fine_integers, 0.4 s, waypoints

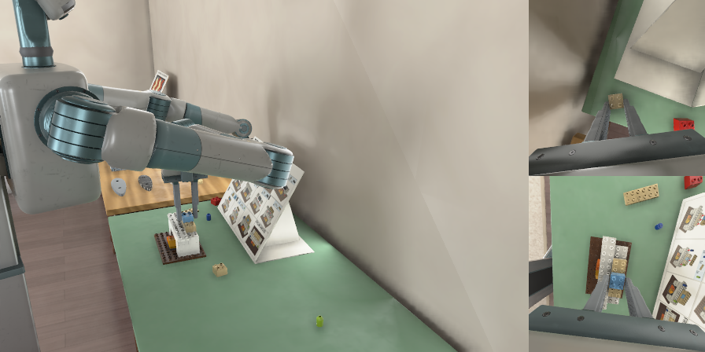R 408 66 103, 0 0 -100, 97 -25 0, 37. L 788 271 18, 5 -23 -97, -97 -24 1, 31. Base. Camera -115 -1091 675, 54 77 -34, 82 -58 0
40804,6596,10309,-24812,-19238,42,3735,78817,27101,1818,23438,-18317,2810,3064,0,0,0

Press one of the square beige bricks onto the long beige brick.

40785,5468,13308,-24765,-19366,-71,3735,77807,27586,5495,23462,-18342,2818,0,-16,-52,-2
